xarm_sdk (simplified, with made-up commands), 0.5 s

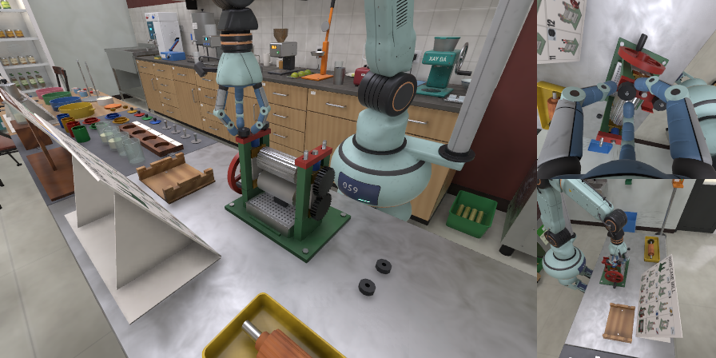R 403 -133 232, -1 0 -100, -99 13 1, 33, tips 0 -24 146, 24 8 146, -19 15 146. Base. Camera 751 278 424, -61 -59 -52, -69 72 -1
arm.set_servo_cartesian([403.3, -132.6, 232.5, 179.5, 0.2, -97.4])
arm.set_gripper_position(197)
arm.move_thumb(0.0, -24.0, 145.9)
arm.move_index(23.7, 7.8, 145.9)
arm.move_middle(-19.0, 15.2, 145.8)
base.move(0.0, 0.0, 0.0)

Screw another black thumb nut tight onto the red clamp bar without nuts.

arm.set_servo_cartesian([407.6, -65.4, 260.1, 179.7, 0.1, -70.6])
arm.set_gripper_position(232)
arm.move_thumb(0.0, -27.0, 146.9)
arm.move_index(24.4, 12.9, 146.9)
arm.move_middle(-23.5, 14.2, 146.9)
base.move(0.0, -0.2, 0.0)
